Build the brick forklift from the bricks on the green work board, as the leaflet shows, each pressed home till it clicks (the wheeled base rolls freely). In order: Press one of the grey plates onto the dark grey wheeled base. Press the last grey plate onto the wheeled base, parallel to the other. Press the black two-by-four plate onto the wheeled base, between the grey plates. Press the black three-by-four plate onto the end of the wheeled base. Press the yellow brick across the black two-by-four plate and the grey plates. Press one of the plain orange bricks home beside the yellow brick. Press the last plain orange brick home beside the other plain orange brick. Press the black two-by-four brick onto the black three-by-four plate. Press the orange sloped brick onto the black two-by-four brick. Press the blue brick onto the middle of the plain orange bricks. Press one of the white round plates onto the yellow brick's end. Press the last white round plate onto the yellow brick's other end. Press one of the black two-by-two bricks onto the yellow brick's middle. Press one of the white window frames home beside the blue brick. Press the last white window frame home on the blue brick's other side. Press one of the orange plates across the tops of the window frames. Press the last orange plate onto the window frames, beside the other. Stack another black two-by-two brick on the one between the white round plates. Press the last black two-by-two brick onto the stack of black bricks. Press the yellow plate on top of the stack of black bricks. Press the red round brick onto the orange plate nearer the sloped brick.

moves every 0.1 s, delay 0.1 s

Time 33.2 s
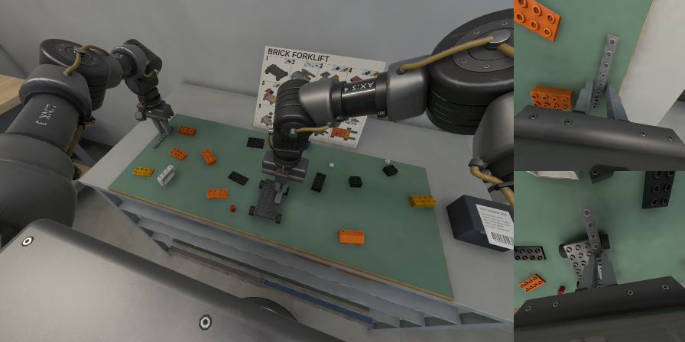C551 R520629339500600500595500470008e566528310 L411637410500600500405500532024e414549350 E519552

R500508500
R500509500499500499500
R500508500
R500507500
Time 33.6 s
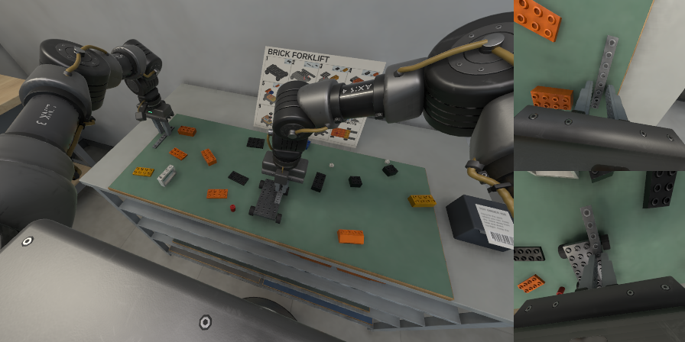C551 R520630339501600500595499470008e565529311 L411637410500600500405500532024e414549351 E519552

hold
R500507500500500501500
hold
hold
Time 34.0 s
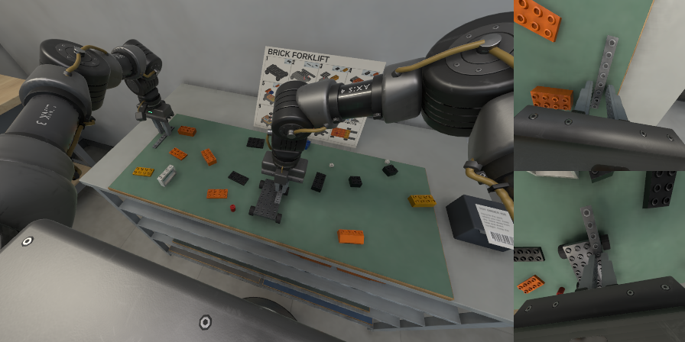C551 R520630339500600500595500470008e565529311 L411637410500600500405500532024e414549351 E519552

R500504500 L500500501500500500476
R500501500500500500500
R500500500
R500500500500500500510
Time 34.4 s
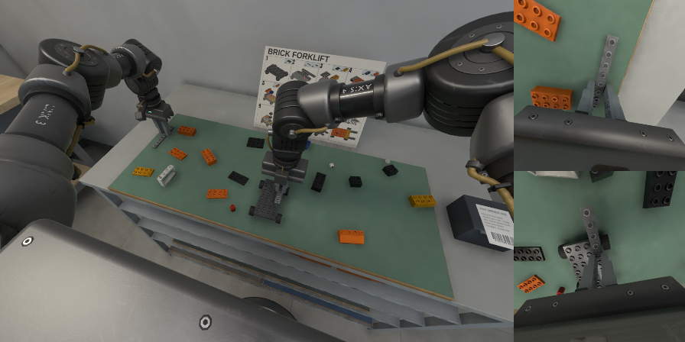C551 R520629339500600500595500470008e565529310 L411637410500600500405500532009e414549350 E519552

R500500500500500500508
hold
L500500500
hold
hold
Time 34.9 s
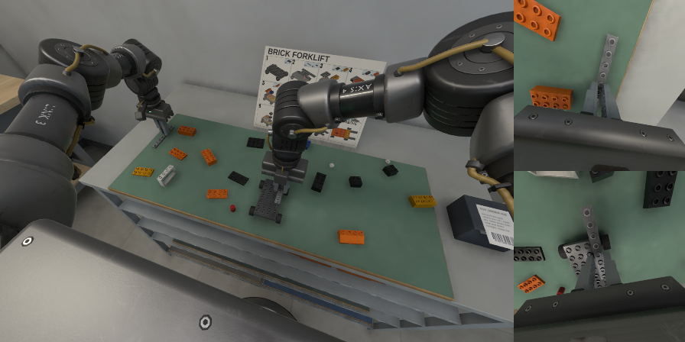C551 R520629339500600500595500470016e565529310 L411637410500600500405500532009e414549350 E519552

hold
R501491500 L501491499
R505483499 L502483498
R521480499500498500500 L510478493500502500500
R539484497500496500540 L519479486500504500500
